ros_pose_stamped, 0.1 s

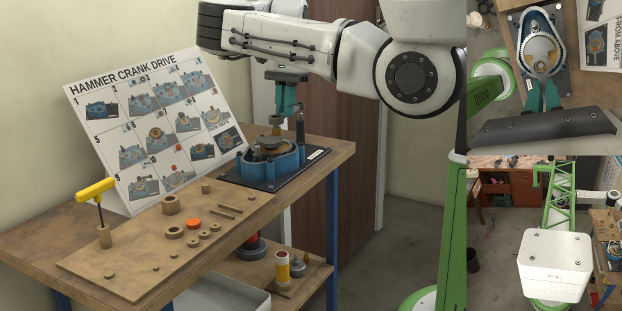R 47 -466 984, 17 2 -99, 11 -99 0, 12. Base. Camera 983 283 1376, -65 -65 -38, -68 73 -7
pose: {position: {x: 0.0465, y: -0.4661, z: 0.9840}, orientation: {x: -0.995, y: -0.057, z: -0.085, w: 0.005}}
gripper: {position: 0.0120}
base: {forward: 0.0000, left: 0.0000, turn_left: 0.000}

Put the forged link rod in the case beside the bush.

pose: {position: {x: 0.0456, y: -0.4664, z: 0.9796}, orientation: {x: -0.995, y: -0.057, z: -0.085, w: 0.005}}
gripper: {position: 0.0000}
base: {forward: 0.0001, left: 0.0000, turn_left: 0.000}
